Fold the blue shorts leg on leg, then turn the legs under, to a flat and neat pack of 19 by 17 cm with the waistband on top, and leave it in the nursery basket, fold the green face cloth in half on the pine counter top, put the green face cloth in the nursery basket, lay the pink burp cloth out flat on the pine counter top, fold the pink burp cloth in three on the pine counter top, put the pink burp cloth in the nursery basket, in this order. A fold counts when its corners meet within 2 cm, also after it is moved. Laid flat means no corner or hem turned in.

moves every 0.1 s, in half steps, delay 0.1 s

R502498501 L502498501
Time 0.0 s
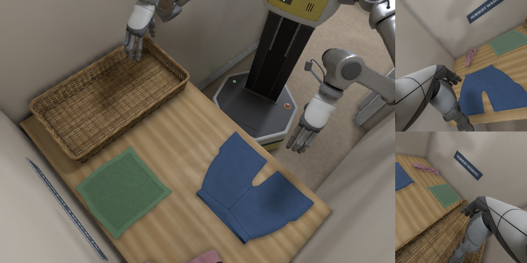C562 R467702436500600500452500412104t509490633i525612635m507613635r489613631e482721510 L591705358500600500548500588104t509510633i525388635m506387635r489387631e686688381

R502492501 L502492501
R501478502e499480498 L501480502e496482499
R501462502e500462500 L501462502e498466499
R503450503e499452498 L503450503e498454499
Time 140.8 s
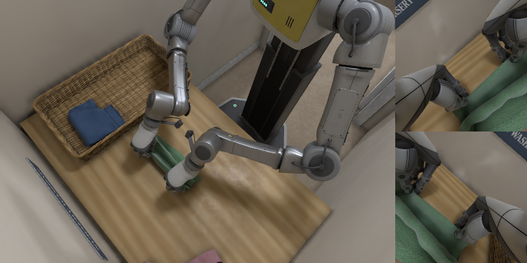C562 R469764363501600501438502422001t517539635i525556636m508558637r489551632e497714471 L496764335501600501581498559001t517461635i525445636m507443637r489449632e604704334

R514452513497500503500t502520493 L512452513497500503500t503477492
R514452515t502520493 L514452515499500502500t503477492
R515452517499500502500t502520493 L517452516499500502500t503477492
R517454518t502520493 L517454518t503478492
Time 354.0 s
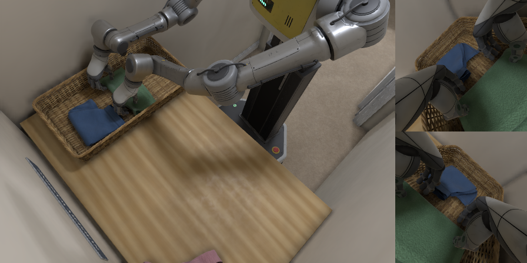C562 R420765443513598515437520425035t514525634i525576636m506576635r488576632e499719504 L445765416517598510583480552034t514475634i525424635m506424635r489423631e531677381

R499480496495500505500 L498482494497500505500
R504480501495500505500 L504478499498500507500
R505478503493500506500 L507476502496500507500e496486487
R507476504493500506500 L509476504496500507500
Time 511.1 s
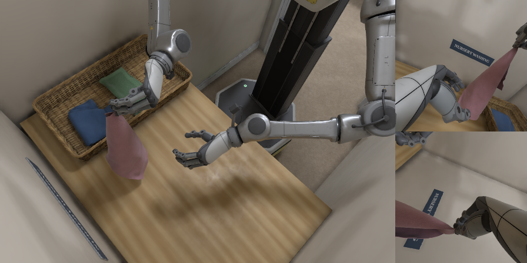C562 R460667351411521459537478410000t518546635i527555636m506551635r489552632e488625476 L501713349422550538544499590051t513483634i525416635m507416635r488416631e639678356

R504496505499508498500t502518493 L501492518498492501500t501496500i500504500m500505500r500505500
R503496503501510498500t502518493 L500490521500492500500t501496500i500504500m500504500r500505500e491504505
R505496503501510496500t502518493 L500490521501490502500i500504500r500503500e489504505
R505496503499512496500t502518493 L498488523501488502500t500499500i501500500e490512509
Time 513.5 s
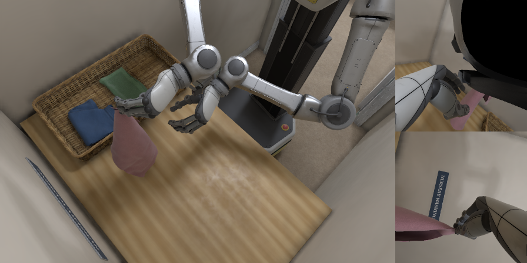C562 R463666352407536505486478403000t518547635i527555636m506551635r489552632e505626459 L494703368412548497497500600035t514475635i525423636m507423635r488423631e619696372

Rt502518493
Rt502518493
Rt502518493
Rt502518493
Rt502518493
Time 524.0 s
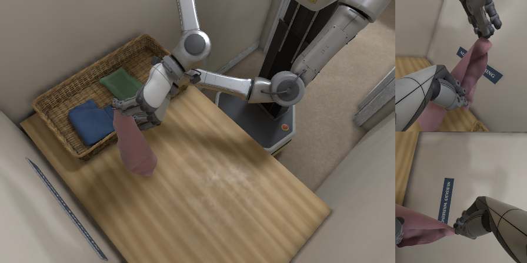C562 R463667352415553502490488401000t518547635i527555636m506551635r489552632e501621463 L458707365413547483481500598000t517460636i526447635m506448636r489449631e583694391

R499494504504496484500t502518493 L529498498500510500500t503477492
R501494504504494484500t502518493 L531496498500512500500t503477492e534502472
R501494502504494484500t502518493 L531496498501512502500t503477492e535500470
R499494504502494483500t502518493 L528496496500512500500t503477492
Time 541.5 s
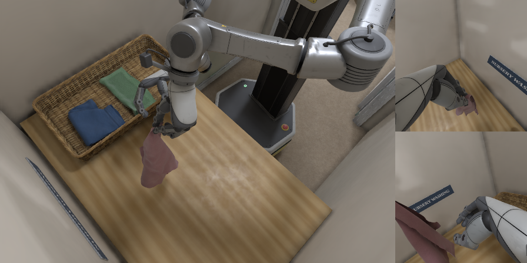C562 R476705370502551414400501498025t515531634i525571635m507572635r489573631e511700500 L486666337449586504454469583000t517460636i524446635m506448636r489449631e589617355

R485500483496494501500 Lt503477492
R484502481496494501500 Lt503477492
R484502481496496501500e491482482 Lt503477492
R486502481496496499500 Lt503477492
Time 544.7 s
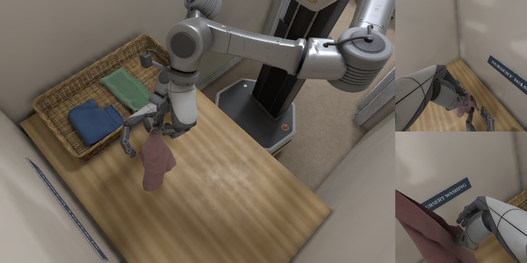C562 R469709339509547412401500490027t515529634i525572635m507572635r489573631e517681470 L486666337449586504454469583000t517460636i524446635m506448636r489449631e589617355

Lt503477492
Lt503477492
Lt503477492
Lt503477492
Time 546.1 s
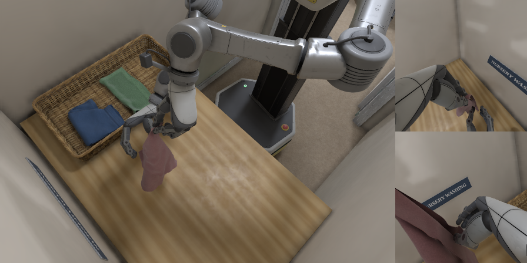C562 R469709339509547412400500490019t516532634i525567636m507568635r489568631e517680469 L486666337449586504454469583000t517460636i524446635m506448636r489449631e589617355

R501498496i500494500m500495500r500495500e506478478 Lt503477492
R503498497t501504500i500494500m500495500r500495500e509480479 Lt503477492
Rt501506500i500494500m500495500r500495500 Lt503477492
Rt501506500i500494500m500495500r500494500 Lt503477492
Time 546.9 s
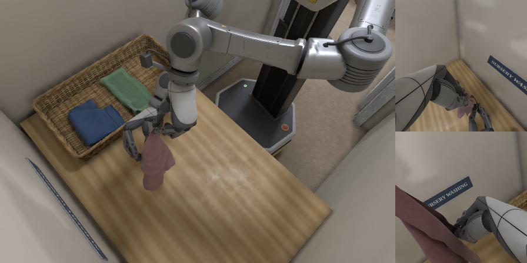C562 R469710337509547412400500490000t517541635i526555636m507555636r489554632e517677467 L486666337449586504454469583000t517460636i524446635m506448636r489449631e589617355

Rt501507500 Lt503477492
Rt501510497i498494498m500497498 Lt503477492
Rt502517494i497490496m499494497 Lt503477492
Rt503524491i496487495m499492496 Lt503477492
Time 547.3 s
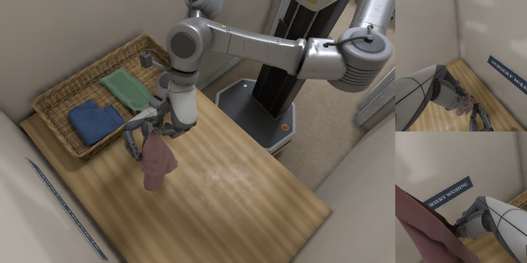C562 R470710336509547412401500490000t517541636i526554636m507553636r489551632e518677467 L486666337449586504454469583000t517460636i524446635m506448636r489449631e589617355

Rt503524492 Lt503477492
Rt503523492 Lt503477492
Rt503523491 Lt503477492
Rt503523491 Lt503477492
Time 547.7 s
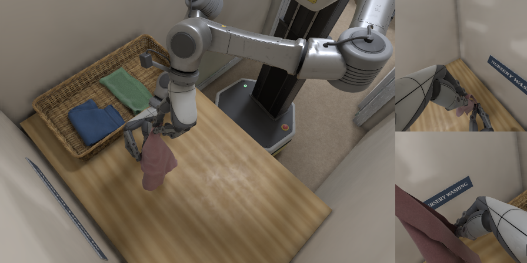C562 R470710336509547412401500490000t517542636i527554636m506551636r489551632e518677467 L486666337449586504454469583000t517460636i524446635m506448636r489449631e589617355

Rt503523492 Lt503477492
Rt503523492 Lt503477492
Rt503523492 Lt503477492
Rt503523491 Lt503477492
Rt503523491 Lt503477492
R504494507t503523491 Lt503477492
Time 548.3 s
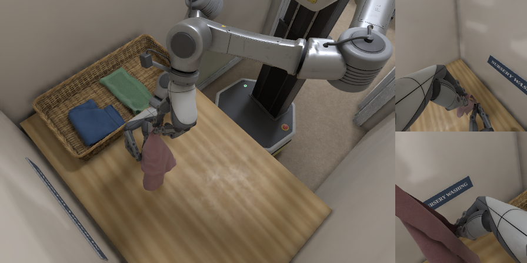C562 R470710336509547412401500490000t517542636i527554636m506551636r489551632e518677467 L486666337449586504454469583000t517460636i524446635m506448636r489449631e589617355

Rt503523492 Lt503477492
Rt503523492 Lt503477492
Rt503523492 Lt503477492
Rt503523491 Lt503477492
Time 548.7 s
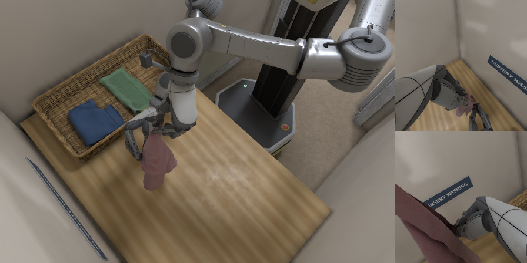C562 R470709337509547412400500490000t517542636i527554636m506551636r489551632e517677467 L486666337449586504454469583000t517460636i524446635m506448636r489449631e589617355

Rt503523491 Lt503477492
Rt503523491 Lt503477492
Rt503523492 Lt503477492
Rt503523492 Lt503477492
Rt503523492 Lt503477492
Rt503523491 Lt503477492
Rt503523491 Lt503477492
R499494511502498501500t503523491 L503498503500504500500t503477492
R497492513505496503500t503523492 L505498503498508499500t503477492
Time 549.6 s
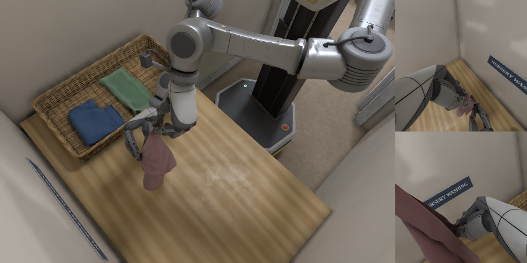C562 R470709337509547412401500490000t517542636i526554636m506551636r489551632e517677467 L486666337449586504455469584000t517460636i524446635m506448636r489449631e589617355

R496492516507494502500t503523492 L505498503498510499500t503477492
R498492515507494502500t503523492e481488505 L505498503497512497500t503477492
R498490515507494504500t503523491e479486506 L507498502495512497500t503477492
R496490516507494504500t503523491 L506496500495512497500t503477492
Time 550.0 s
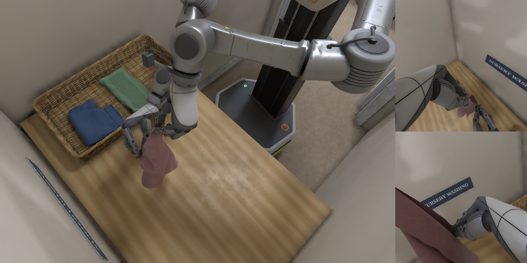C562 R469709339511552415401498486000t517542636i527554636m506551636r489551632e513677470 L487666337451587507461471588000t517460636i524446635m506448636r489449631e591617354

R496490516509494504500t503523491 L508498500496514499500t503477492
R496490516509494504500t503523492 L507498502496514499500t503477492
R495490518510492506500t503523492 L509500502495516497500t503477492
R495488520512492505500t503523492 L508500500495516497500t503477492
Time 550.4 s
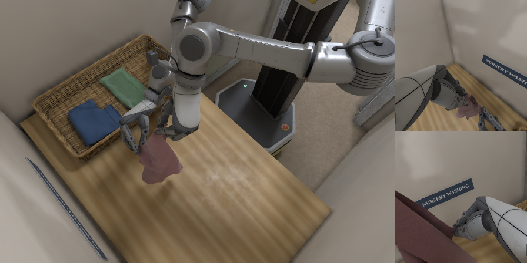C562 R468708341513558419402496481000t517542636i526554636m506551636r489551632e508675473 L488666337453588508470475592000t517460636i524446635m506448636r489449631e594617353

R493488521512492505500t503523491 L508500500495516497500t503477492
R495488520512492505500t503523491 L508502500495518495500t503477492
R493486521512492505500t503523491 L508502500495518495500t503477492e506494498
R493484521512492505500t503523492 L508502500495518497500t503477492e510494497
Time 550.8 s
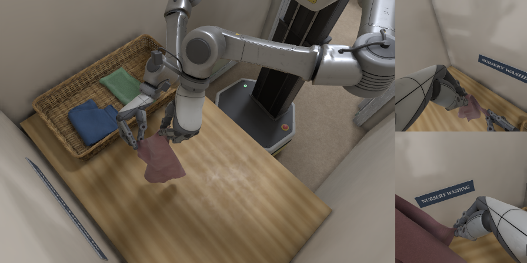C562 R466706345515565425403494475000t517542636i526554636m506551636r489551632e502671476 L490667336457590511481479596000t517460636i524446635m506448636r489449631e597617352

R493484521512490505500t503523492 L508502500495518497500t503477492e505504496
R494486522514490505500t503523492 L508504498495520497500t503477492e507508496
R494482522514490505500t503523491 L508506498495520497500t503477492
R494484524514490505500t503523491 L510508497495520495500t503477492
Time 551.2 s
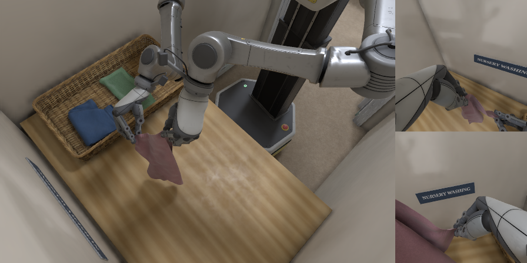C562 R465704349517572433405493468000t517542636i527554636m506551636r489551632e496666479 L491669335461591513494483598000t517460636i524446635m506448636r489449631e600616350

R494480522512490507500t503523491 L508506498495520495500t503477492
R496480522514492506500t503523492 L508506500495520497500t503477492
R496480522514492506500t503523492 L508508500493520498500t503477492
R496478522514490505500t503523492 L508508498493520498500t503477492
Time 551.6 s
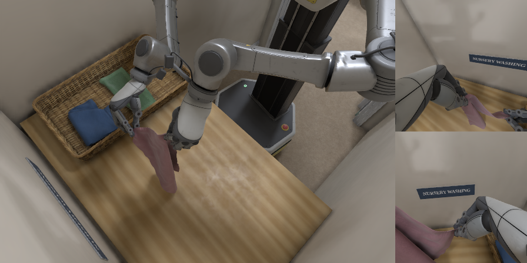C562 R463700353518579441408492462000t517542636i527554636m506551635r489551632e491660482 L493671334466593515509487599000t517460636i524446635m506448636r489449631e603617349

R498480521514490505500t503523491e485458500 L506510498495520495500t503477492
R496476522514490506500t503523491e485454500 L504510501495520495500t503477492
R498478521514490506500t503523491 L505510503493520498500t503477492
R498478521514490506500t503523492 L505510503493520498500t503477492
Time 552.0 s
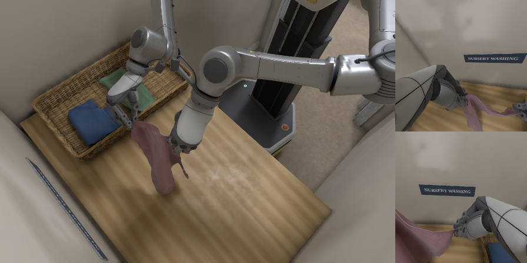C562 R462697358518585451411492454000t517542636i527554636m506551635r489551632e486651484 L494673333471595516523491597000t517460636i524446635m506448636r489449631e605618348

R501478518514490505500t503523492 L504510501495520497500t503477492
R501478518514492505500t503523492 L502510501495520495500t503477492
R501478518512492505500t503523491 L501510504495518495500t503477492
R501480518512490507500t503523491 L502510506495518497500t503477492
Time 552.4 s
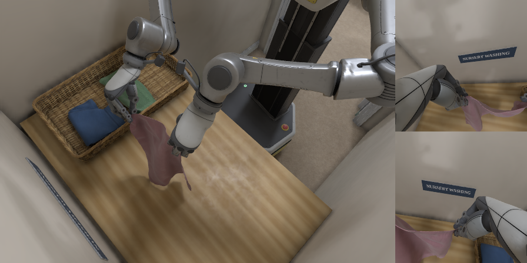C562 R462693361517590460415493448000t517542636i527554636m506551635r489551632e484644485 L495676333476596516537494593000t517460636i524446635m506448636r489449631e607619348

R500480516514490505500t503523491 L502510506493518498500t503477492
R500480515514492505500t503523492 L501510504493518498500t503477492e496500501
R502480514512492505500t503523492 L503508503495518497500t503477492e496500501
R502484514512492505500t503523492 L501506504495518497500t503477492
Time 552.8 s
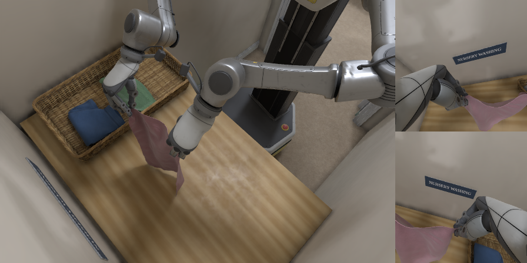C562 R462689364516594470419495442000t517542636i527554636m506551635r489551632e483638485 L495679333481597514549497587000t517460636i524446635m506448636r489449631e608619347

R504484513512492505500t503523491 L502508506495518497500t503477492
R504484513510492506500t503523491 L500506506495516497500t503477492
R503484512509492504500t503523491 L500506506495514497500t503477492
R501484512509494504500t503523492 L500504506495514497500t503477492
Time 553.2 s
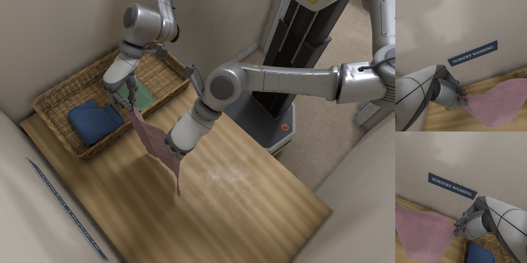C562 R462687366514597478423497437000t517542636i527554636m506551635r489551632e483633484 L495681333485598513559499581000t517460636i524446635m506448636r489449631e609620347

R501486512509494504500t503523492 L502504506497514497500t503477492
R503488510509494504500t503523492 L502504506497514497500t503477492
R503488510507494504500t503522491 L500504506495512497500t503477492
R505490509507494504500t503522491e506482486 L500502506496510499500t503477492
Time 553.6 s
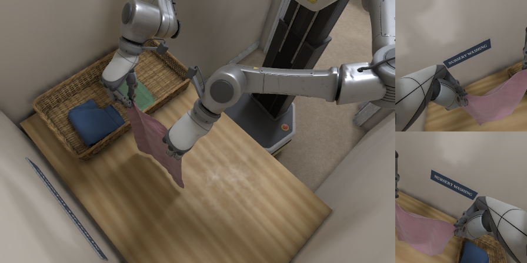C562 R462684368512598485425499433000t517542636i527554636m506551635r489551632e483629483 L495682334488599512567499574000t517460636i524446635m506448636r489449631e609620347

R503490510507496504500t503522492e509482487 L500502508498510499500t503477492
R502490508505496503500t503523492e505490488 L502500506498510499500t503477492
Rt503523492e504502491 Lt503477492
Rt503523492 L501500504t503477492
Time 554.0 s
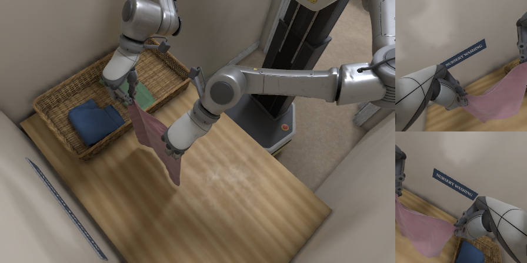C562 R462683369510599490428500431000t517542636i527554636m506551635r489551632e483625483 L495683334490599510572500569000t517460636i524446635m506448636r489449631e609620347

Rt503523492 L499498504t503477492
Rt503522491 Lt503477492
Rt503522491 Lt503477492
Rt503522492 Lt503477492
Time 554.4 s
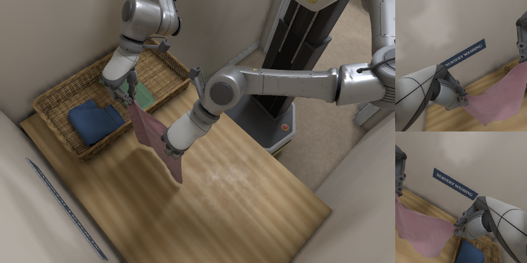C562 R462683369510599490428500431000t517542636i527554636m506551635r489551632e483625483 L495683334490599510572500569000t517460636i524446635m506448636r489449631e609620347

Rt503523492 Lt503477492
R501500504t503523492 Lt503477492
Rt503523492 Lt503477492
Rt503523492 Lt503477492
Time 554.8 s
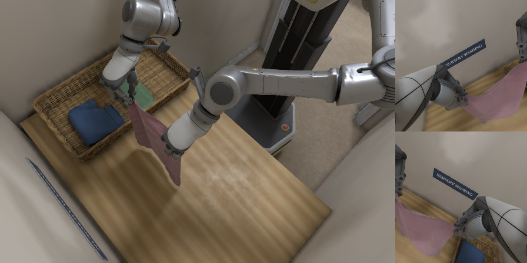C562 R462683369510599490428500431000t517542636i527554636m506551635r489551632e484626483 L495683334490599510572500569000t517460636i524446635m506448636r489449631e609620347

Rt503522492 Lt503477492
Rt503522491 Lt503477492
Rt503522491 Lt503477492
Rt503522492 Lt503477492
Rt503523492 Lt503477492
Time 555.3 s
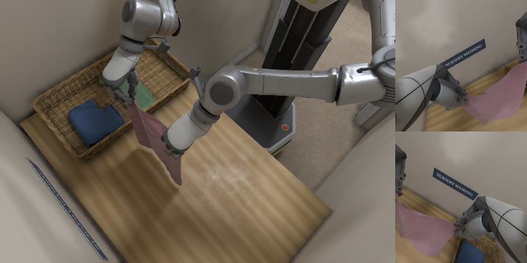C562 R462683369510599490428500431000t517542636i527554636m506550635r489551632e484626483 L495683334490599510572500569000t517460636i524446636m506448636r489449631e609620347

Rt503523492 Lt503477492
Rt503523492 Lt503477492
Rt503523492 Lt503477492e490524501
Rt503522492e507504490 Lt503477492e496554501
Rt503522491 L501498504t503477492e494576502
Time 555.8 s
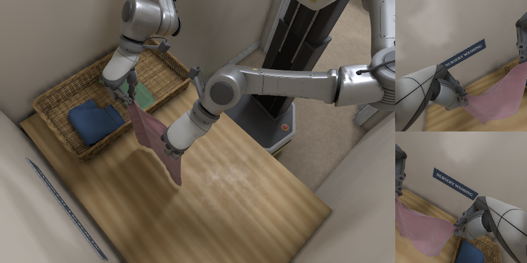C562 R462683369510599490428500431000t517542636i527554636m506551635r489551632e484625483 L495683334490599510572500569000t517460636i524446636m506448636r489449631e609622347

Rt503522491 Lt503477492e491586505
Rt503522492 Lt503477492e488584510
Rt503523492 Lt503477492e483590515
Rt503523492 Lt503477492e479586520
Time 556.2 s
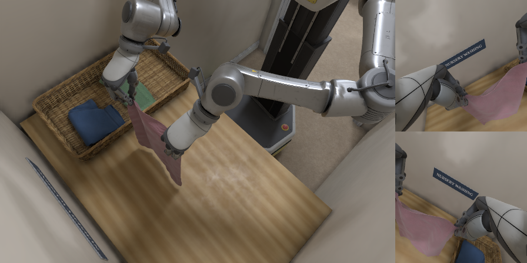C562 R462683369510599490428500431000t517542636i527554636m506550635r489551632e484626483 L495683334490599511572500569000t517460636i524446636m506448636r489449631e609638347

Rt503523492 Lt503477492e475588528
Rt503523492 Lt503477492e468586534
Rt503522492 Lt503477492e463582539
Rt503522491 Lt503477492e458576545
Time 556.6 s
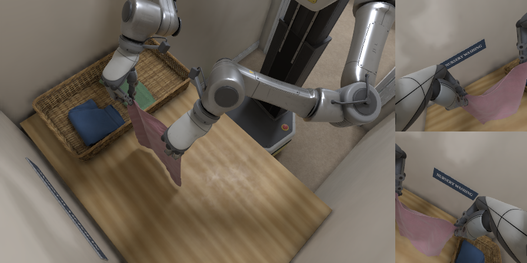C562 R462683369510599490428500431000t517542636i527554636m506551635r489551632e484625483 L495683334490599511572500569000t517460636i524446636m506448636r489449631e606656352

Rt503522491 Lt503477492e452572551
Rt503522492 Lt503477492e452560551
Rt503523492 Lt503477492
Rt503523492 Lt503477492
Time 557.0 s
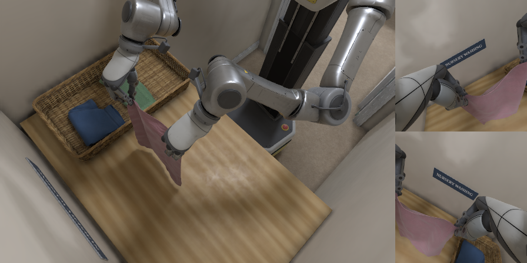C562 R462683369510599490428500431000t517542636i527554636m506550635r489551632e484625483 L495683334490599511572500569000t517460636i524446636m506448636r489449631e598672362

Rt503523492 L501496504t503477492
Rt503523492 Lt503477492
Rt503522492 Lt503477492
Rt503522491e507518490 Lt503477492
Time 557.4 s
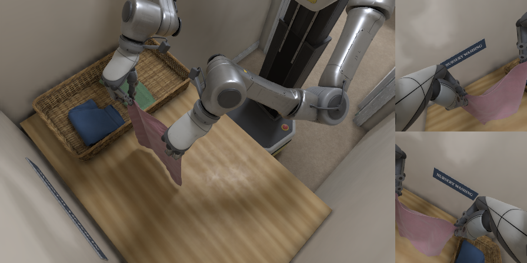C562 R462683369510599490428500431000t517542636i527554636m506551635r489551632e484625483 L495683334490599511572500569000t517460636i524446636m506448636r489449631e598672362

R501498504t503522491e506546490 Lt503477492
Rt503522492e510572491 Lt503477492e490502507
R501500504t503523492e514578490 Lt503477492
Rt503523492e520578484 Lt503477492
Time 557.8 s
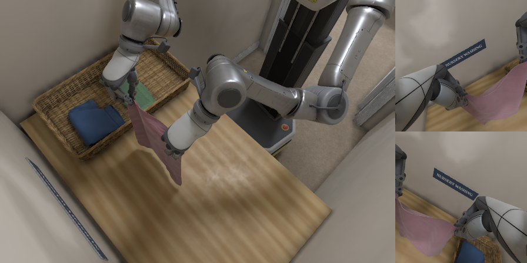C562 R462683369510599490428500431000t517542636i527554636m506550635r489551632e484633483 L495683334490599511572500569000t517460636i524446636m506448636r489449631e597672363

R503498503t503523492e526572480 Lt503477492
Rt503523492e531568477 Lt503477492
Rt503522492e536562471 Lt503477492
Rt503522491e541556468 Lt503477492
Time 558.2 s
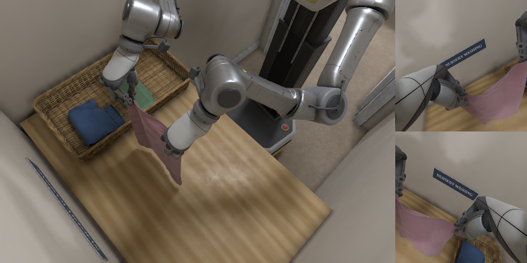C562 R462683369510599490428500431000t517542636i527554636m506551635r489551632e488648480 L495683334490599510572500569000t517460636i524446636m506448636r489449631e597673363

Rt503522491e537542469 L501498504t503477492
Rt503522492 Lt503477492
Rt503523492 Lt503477492
Rt503523492 Lt503477492
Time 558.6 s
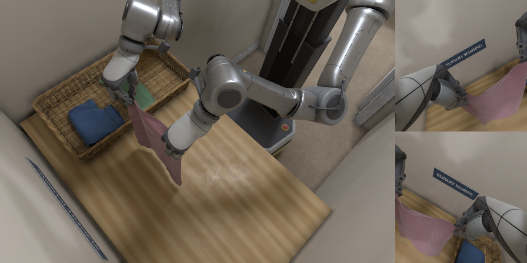C562 R462683369510599490428500431000t517542636i527554636m506550635r489551632e494657477 L495683334490599511572500569000t517460636i524446636m506448636r489449631e597673363

Rt503523492 Lt503477492
R501498504500500500500t503523492 Lt503477492
Rt503522492 Lt503477492 B496501500
Rt503522491 Lt503477492 B484504500
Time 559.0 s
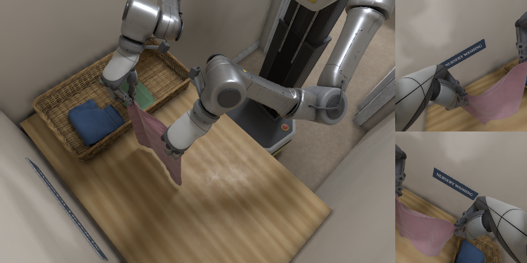C562 R462683369510599490428500431000t517542636i527554636m506551635r489551632e494657476 L495683335490599510572500569000t517460636i524446636m506448636r489449631e597673363

Rt503522491 Lt503477492 B468508500
Rt503522492 Lt503477492 B456511500
Rt503523492 Lt503477492 B452512501
Rt503523492 Lt503477492 B456511501
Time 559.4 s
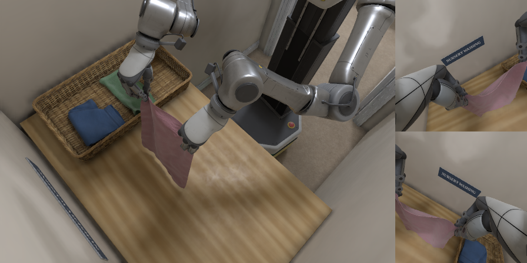C562 R475683375510599490428500431000t517542636i527554636m506550635r489551632e505658482 L508683340490599510572500569000t517460636i524446636m506448636r489449631e609673367

R496502501t503523492 Lt503477492 B466509501
Rt503522492 Lt503477492 B483504500
Rt503522492 Lt503477492
Rt503522492 Lt503477492
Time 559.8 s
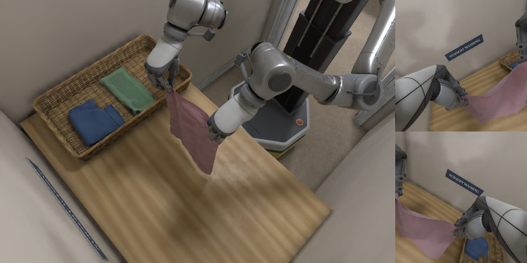C562 R489682379509599490428500431000t517542636i527554636m506551635r489551632e519657486 L522683345489599510572500569000t517460636i524446636m506448636r489449631e622673373

Rt503522492 Lt503477492
Rt503522492 Lt503477492
Rt503522492 Lt503477492
Rt503522492 Lt503477492
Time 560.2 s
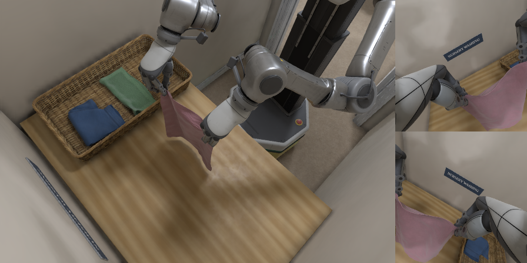C562 R486683379510599490428501431000t517542636i527554636m506551635r489551632e518657486 L519684344490599510572500569000t517460636i524446636m506448636r489449631e621673373

Rt503522492 Lt503477492
Rt503522492 Lt503477492
Rt503522492 Lt503477492
Rt503522492 Lt503477492
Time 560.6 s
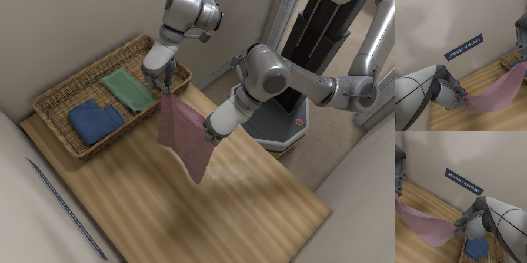C562 R487683379510599490428501431000t517542636i527554636m506551635r489551632e519657486 L520684344490599511572500569000t517460636i524446636m506448636r489449631e622673373

Rt503522492 Lt503477492
Rt503522492 Lt503477492
R504500507t503522492 L505500505t503477492
R505506509t503522492 L506504507t503477492
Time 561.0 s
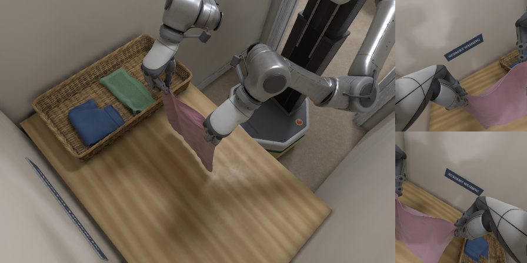C562 R487683379510599490428500431000t517542636i527554636m506551635r489551632e518657486 L520683344490599510572500569000t517460636i524446636m506448636r489449631e622673373

R505510511t503522492 L508508508t503477492
R508508512t503522492 L509508510t503477492
R510508514t503522492 L511508511t503477492
R511510516t503522492 L514508513t503477492
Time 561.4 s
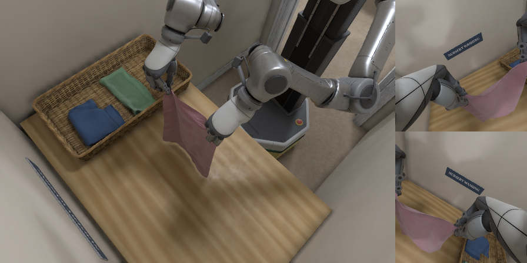C562 R488685380510599490428500431000t517542636i527554636m506551635r489551632e518660488 L522685345490599510572500569000t517460636i524446636m506448636r489449631e623675373

R511512516t503522492 L516510512t503477492
R511512516t503522492 L513512511t503477492
R511514516t503522492 L514514513t503477492
R513514515t503522492 L513512515t503477492
